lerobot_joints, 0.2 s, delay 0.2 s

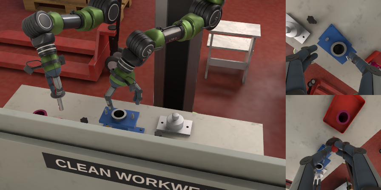R joints 23 21 90 35 -90 124, 603 -376 1088, 0 0 -100, -77 -64 0, 6, tips 0 -11 144, 12 12 146, -12 12 146. L joints -37 23 76 11 -59 157, 562 -148 1023, 7 2 -100, 57 -82 3, 81, tips 0 49 146, 12 -49 147, -12 -48 147. Torso joints 817. Base. Camera 1410 73 1835, -74 -13 -66, -17 99 -1
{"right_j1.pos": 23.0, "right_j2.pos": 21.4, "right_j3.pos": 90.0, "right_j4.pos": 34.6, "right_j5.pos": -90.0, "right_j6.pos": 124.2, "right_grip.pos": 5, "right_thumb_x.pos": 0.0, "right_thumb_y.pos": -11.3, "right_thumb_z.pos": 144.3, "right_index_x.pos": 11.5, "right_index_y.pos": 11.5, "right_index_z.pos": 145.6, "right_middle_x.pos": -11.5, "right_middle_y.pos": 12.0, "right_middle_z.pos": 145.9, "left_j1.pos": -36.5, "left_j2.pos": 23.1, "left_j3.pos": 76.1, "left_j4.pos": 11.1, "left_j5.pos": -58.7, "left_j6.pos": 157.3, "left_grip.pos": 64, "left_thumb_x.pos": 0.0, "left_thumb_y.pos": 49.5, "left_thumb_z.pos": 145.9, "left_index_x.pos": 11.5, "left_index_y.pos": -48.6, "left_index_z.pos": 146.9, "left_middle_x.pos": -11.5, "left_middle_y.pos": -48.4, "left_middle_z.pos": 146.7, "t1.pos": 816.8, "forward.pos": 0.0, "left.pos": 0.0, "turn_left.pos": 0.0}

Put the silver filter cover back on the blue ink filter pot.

{"right_j1.pos": 10.8, "right_j2.pos": 14.8, "right_j3.pos": 101.4, "right_j4.pos": 29.7, "right_j5.pos": -88.2, "right_j6.pos": 136.3, "right_grip.pos": 0, "right_thumb_x.pos": 0.0, "right_thumb_y.pos": 1.2, "right_thumb_z.pos": 138.2, "right_index_x.pos": 11.5, "right_index_y.pos": 2.1, "right_index_z.pos": 141.7, "right_middle_x.pos": -11.5, "right_middle_y.pos": 0.6, "right_middle_z.pos": 141.4, "left_j1.pos": -32.7, "left_j2.pos": 10.7, "left_j3.pos": 88.9, "left_j4.pos": 23.7, "left_j5.pos": -57.0, "left_j6.pos": 130.4, "left_grip.pos": 70, "left_thumb_x.pos": 0.0, "left_thumb_y.pos": 52.6, "left_thumb_z.pos": 145.9, "left_index_x.pos": 11.5, "left_index_y.pos": -52.2, "left_index_z.pos": 146.6, "left_middle_x.pos": -11.5, "left_middle_y.pos": -52.1, "left_middle_z.pos": 146.5, "t1.pos": 816.9, "forward.pos": -0.1, "left.pos": -0.1, "turn_left.pos": 0.0}
